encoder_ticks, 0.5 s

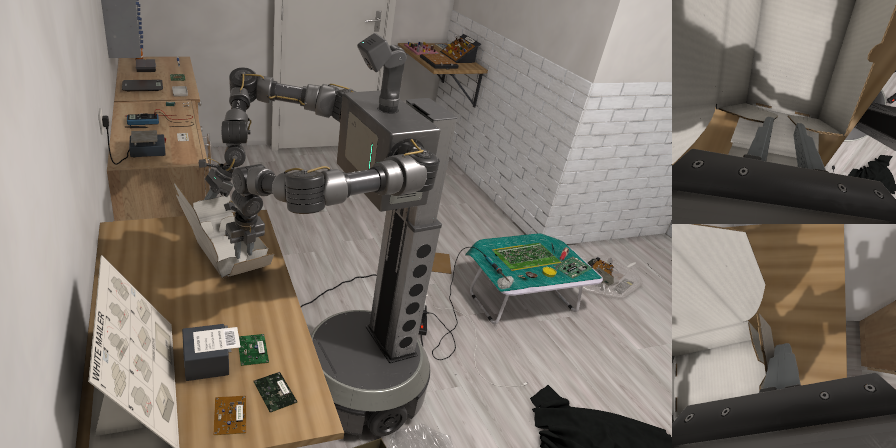R joints 98 33 -115 109 -53 -30 -28, 603 -208 104, 54 8 -84, 15 -99 0, 0. L joints 93 13 -106 89 -67 4 86, 542 67 81, 2 -14 -99, -99 -15 0, 30. Torso joints 742. Base. Camera 927 1504 1139, -37 -76 -53, -92 39 8
3163,2425,735,3293,1442,1703,1732,0,3111,2195,844,3065,1287,2095,3023,30,742,0,0,2048

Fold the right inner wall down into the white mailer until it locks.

3179,2370,734,3297,1411,1705,1802,19,3096,2190,836,3051,1297,2087,3008,20,744,0,0,2048
